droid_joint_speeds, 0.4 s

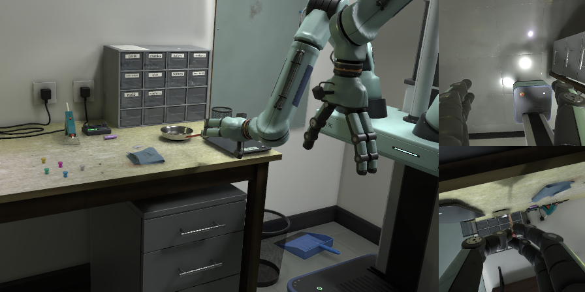R joints -37 72 -29 98 -89 88 59, 582 -292 109, 10 -96 -28, 95 1 30, 0, tips 0 -8 176, 15 10 177, -15 3 175. L joints -20 30 -21 102 -28 59 83, 580 235 199, 0 0 -100, 0 -100 0, 152, tips 0 92 177, 15 -91 178, -15 -91 178. Torso joints 482. Camera 1405 999 532, -53 -80 -29, -84 54 6

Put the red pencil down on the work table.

[-0.04, 0.58, -0.12, -0.49, 0.09, 0.49, -0.70, 1.00, 0.000, 0.000, 0.000, 0.000, 0.000, 0.000, 0.000, 0.000, 0.000, 0.00, 0.00, 0.00, 0.00, 0.00, 0.00, 0.00, 0.00, 0.000, 0.000, 0.000, 0.000, 0.000, 0.000, 0.000, 0.000, 0.000, 0.000]
